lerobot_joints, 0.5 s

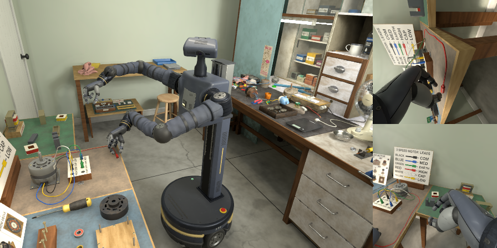R joints 108 71 -101 108 79 -40 63, 599 -264 214, 24 52 -82, 97 -16 18, 8, tips 15 30 124, 15 63 125, 6 43 74, -10 40 66, -22 39 59. L joints 72 -2 -92 84 15 -115 43, 556 10 29, 17 78 -59, -98 21 -2, 8, tips 16 -30 124, 15 -63 126, 6 -43 74, -10 -40 66, -22 -39 59. Torso joints 582. Base. Camera 844 1102 722, -49 -75 -43, -85 53 4
{"right_j1.pos": 108.5, "right_j2.pos": 70.8, "right_j3.pos": -100.6, "right_j4.pos": 107.9, "right_j5.pos": 78.8, "right_j6.pos": -40.2, "right_j7.pos": 63.4, "right_grip.pos": 9, "right_thumb_x.pos": 15.0, "right_thumb_y.pos": 30.0, "right_thumb_z.pos": 124.2, "right_index_x.pos": 15.3, "right_index_y.pos": 63.4, "right_index_z.pos": 125.3, "right_middle_x.pos": 5.9, "right_middle_y.pos": 43.2, "right_middle_z.pos": 73.9, "right_ring_x.pos": -9.7, "right_ring_y.pos": 40.4, "right_ring_z.pos": 65.7, "right_little_x.pos": -21.7, "right_little_y.pos": 38.6, "right_little_z.pos": 59.2, "left_j1.pos": 71.8, "left_j2.pos": -1.7, "left_j3.pos": -92.0, "left_j4.pos": 83.7, "left_j5.pos": 15.0, "left_j6.pos": -115.2, "left_j7.pos": 43.5, "left_grip.pos": 8, "left_thumb_x.pos": 15.7, "left_thumb_y.pos": -30.3, "left_thumb_z.pos": 123.9, "left_index_x.pos": 15.1, "left_index_y.pos": -63.5, "left_index_z.pos": 125.8, "left_middle_x.pos": 6.3, "left_middle_y.pos": -43.2, "left_middle_z.pos": 74.3, "left_ring_x.pos": -9.9, "left_ring_y.pos": -40.0, "left_ring_z.pos": 66.1, "left_little_x.pos": -21.6, "left_little_y.pos": -38.8, "left_little_z.pos": 59.2, "t1.pos": 582.5, "forward.pos": 0.0, "left.pos": 0.0, "turn_left.pos": 0.0}

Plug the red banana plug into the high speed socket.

{"right_j1.pos": 108.4, "right_j2.pos": 70.8, "right_j3.pos": -100.7, "right_j4.pos": 107.9, "right_j5.pos": 78.7, "right_j6.pos": -40.1, "right_j7.pos": 63.4, "right_grip.pos": 9, "right_thumb_x.pos": 15.7, "right_thumb_y.pos": 30.1, "right_thumb_z.pos": 124.3, "right_index_x.pos": 14.9, "right_index_y.pos": 63.7, "right_index_z.pos": 125.1, "right_middle_x.pos": 5.7, "right_middle_y.pos": 43.2, "right_middle_z.pos": 74.0, "right_ring_x.pos": -9.7, "right_ring_y.pos": 41.1, "right_ring_z.pos": 66.0, "right_little_x.pos": -21.5, "right_little_y.pos": 38.7, "right_little_z.pos": 59.2, "left_j1.pos": 70.7, "left_j2.pos": -2.4, "left_j3.pos": -94.2, "left_j4.pos": 81.6, "left_j5.pos": 14.7, "left_j6.pos": -113.7, "left_j7.pos": 45.1, "left_grip.pos": 8, "left_thumb_x.pos": 15.6, "left_thumb_y.pos": -30.4, "left_thumb_z.pos": 123.9, "left_index_x.pos": 15.0, "left_index_y.pos": -63.4, "left_index_z.pos": 125.8, "left_middle_x.pos": 6.2, "left_middle_y.pos": -43.1, "left_middle_z.pos": 74.3, "left_ring_x.pos": -10.0, "left_ring_y.pos": -40.0, "left_ring_z.pos": 65.2, "left_little_x.pos": -21.4, "left_little_y.pos": -38.8, "left_little_z.pos": 59.3, "t1.pos": 583.2, "forward.pos": 0.1, "left.pos": 0.0, "turn_left.pos": 0.0}
